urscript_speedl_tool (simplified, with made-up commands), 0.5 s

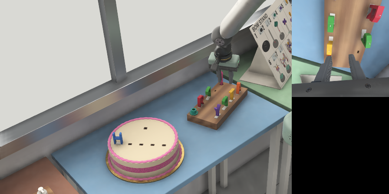R 221 974 1504, 8 98 19, -92 0 40, 34. Camera 1882, -6 56 82, 99 10 0

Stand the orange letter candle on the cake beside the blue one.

speedl(in_tool([-0.102, -0.070, 0.062, 0.02, -0.01, 0.09]), a=5)
rq_move(176)
